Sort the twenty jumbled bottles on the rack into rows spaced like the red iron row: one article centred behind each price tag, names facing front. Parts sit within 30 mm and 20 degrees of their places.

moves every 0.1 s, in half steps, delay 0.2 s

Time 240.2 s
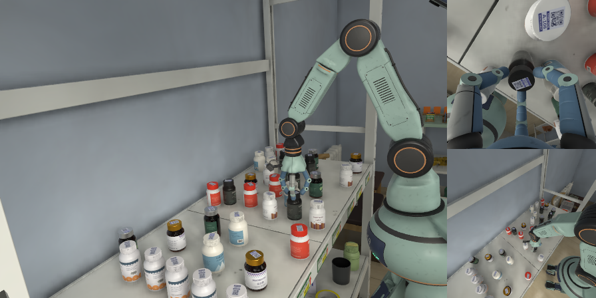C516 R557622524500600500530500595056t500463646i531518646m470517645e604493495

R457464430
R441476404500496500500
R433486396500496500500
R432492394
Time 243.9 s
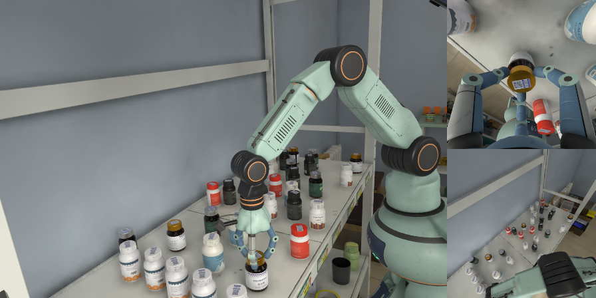C516 R513627434500600500520500598046t500469647i528516646m474515647e576511462

R500466500t500518492i476486488m524486487
R500458500i477487489m523487488
R500460500
R500476500m522487489
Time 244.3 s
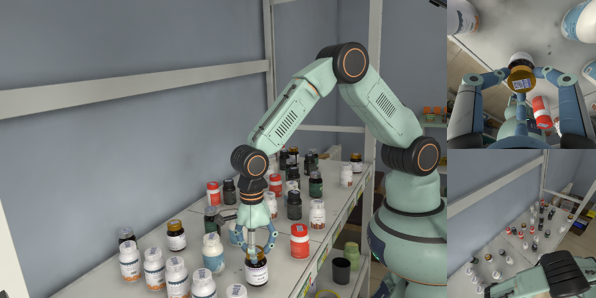C516 R513621434500600500520500598042t500471645i526514646m476514646e578509463

hold
Rt500517494
hold
R500496500
R502480503
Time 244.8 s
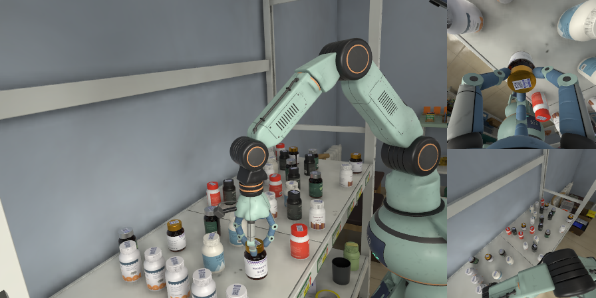C516 R513618434500600500520500598042t500471645i526515646m476513646e580508464

R507462510500498500500
R518448532500496500500
R531440554500496500500
R543442577500494500500
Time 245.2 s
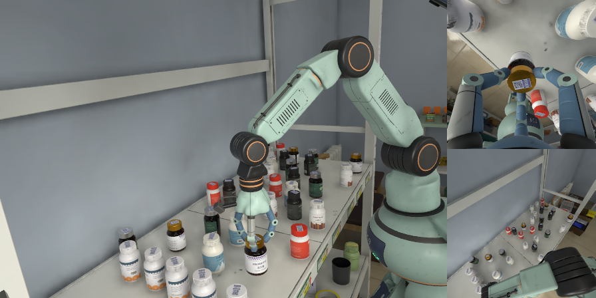C516 R515611437500600500518500598042t500471646i526515646m476513646e584504466

R555450594502494499500
R560462605502494499500
R562472608502492499500
R565482611500490497500
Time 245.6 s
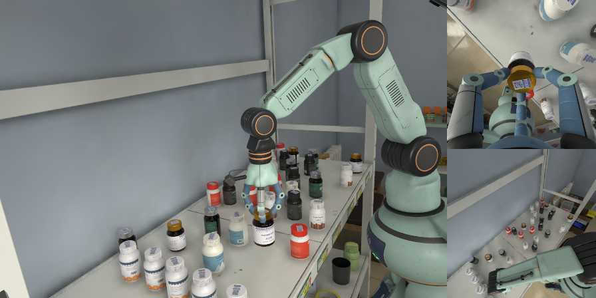C516 R526600457499600500514500599042t500471646i526515646m476513646e599494476

R565488611500490497500
R565492611502492499500
R565496611502492499500
R565500611502490499500
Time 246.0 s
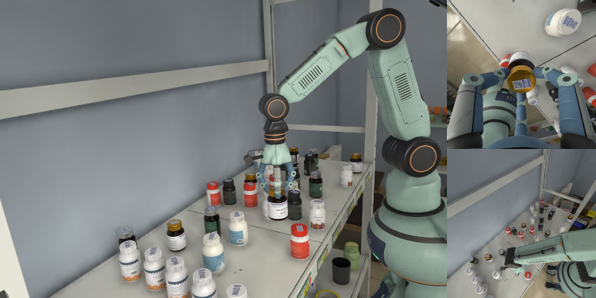C516 R538597479500600499508501600042t500471646i526515646m476513646e614489483

R563500610502490499500
R565500611502490499500
R565500611502488499500
R565500611503488498500
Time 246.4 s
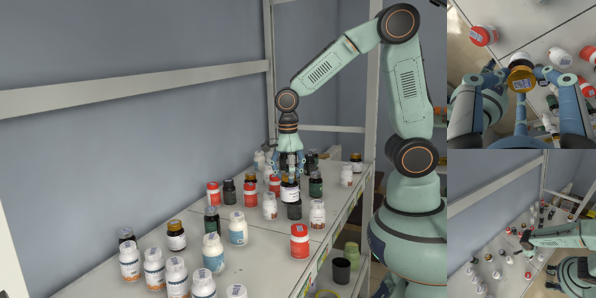C516 R553597506499600499500501600042t500471646i526515646m476513646e623487484

R565500611503490498500
R567500612502490499500
R567502612502488499500
R566502610502488499500
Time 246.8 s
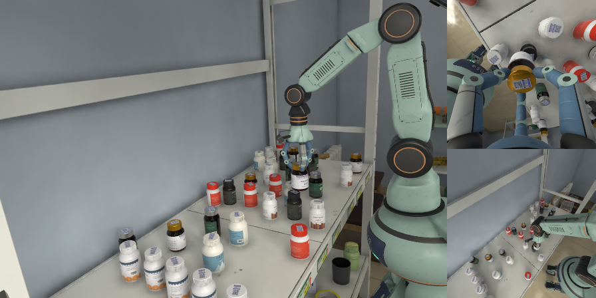C516 R565597528499600499492501600042t500471646i526515646m476513646e623487484

R565500611503490498500
R567500612503490498500
R569500613502488499500
R567500612502488499500
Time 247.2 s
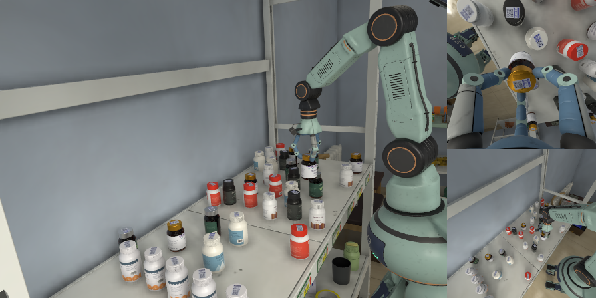C516 R579597552499600499484500599042t500471646i526515646m476513646e619488492

R567502612502490499500
R567502612502490499500
R569502613502490499500
R569502610502490499500
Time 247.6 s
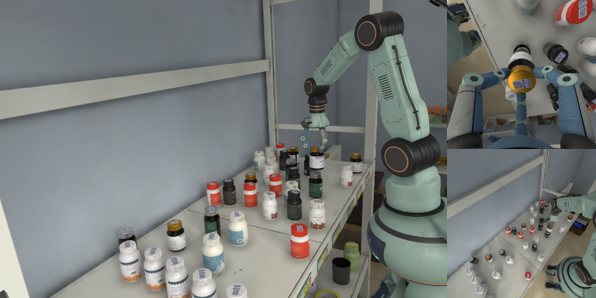C516 R595597579499600499475501597042t500471646i526515646m476513646e617492507

R569504610503490498500
R569510610503490498500
R569516610502490499500
R569524610502492499500
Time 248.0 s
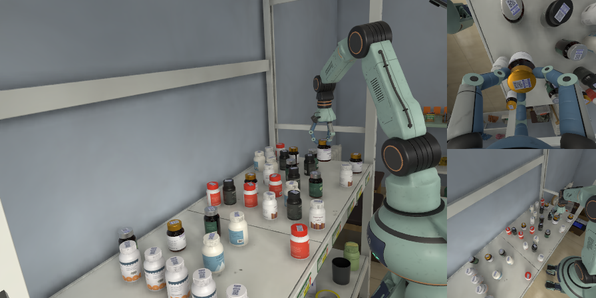C516 R608597601500600500469500595042t500471646i526515646m476513646e619499525

R568532609502492499500
R565544601502492499500
R561556596502492499500t500517493i478486489m522488489
R553566580502494499500
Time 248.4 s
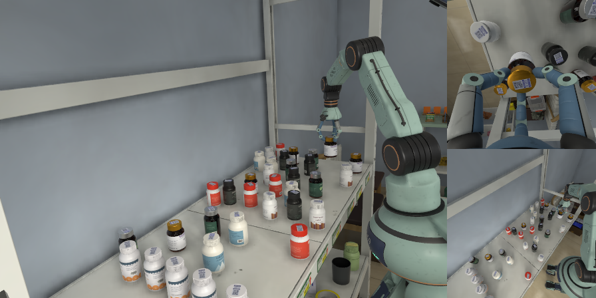C516 R624604627500600499462501592042t500471646i526515646m476513646e625512546

R539572561503496500500
R523570540503496500500
R512564521
R506550508
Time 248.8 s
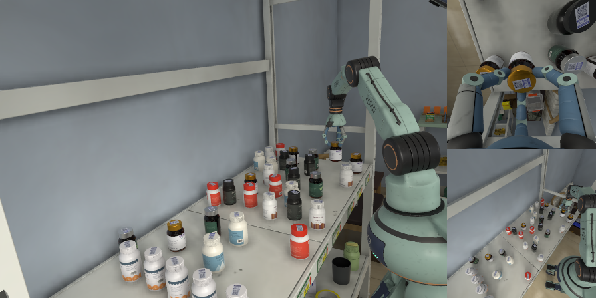C516 R632617640500600499458500591042t500471646i526514646m476514646e630527559

R500534503
R497520500
R500512500
R500506500
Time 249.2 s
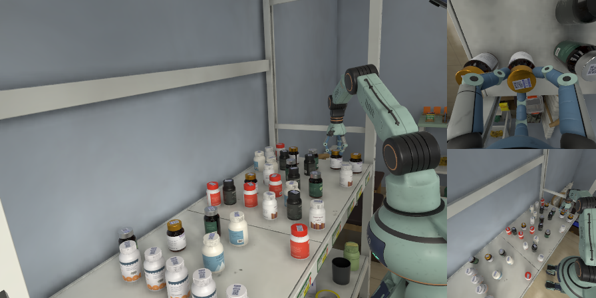C516 R633627642500600500458500591042t500471646i526514646m476514646e630531562

hold
hold
hold
R500502500t500509497i488493496m511493496
R500504500t500501500i499500500m501500500
